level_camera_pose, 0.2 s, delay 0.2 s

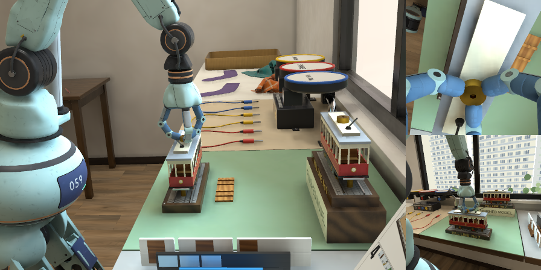R -65 345 1068, 0 100 0, 96 0 -29, 20, tips 0 -18 131, 15 9 131, -15 9 131. Base. Camera 478, -2 30 95, 100 6 0
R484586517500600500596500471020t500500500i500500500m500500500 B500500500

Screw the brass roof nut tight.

R484586517500600499539499408005t500514490i480488482m520489483
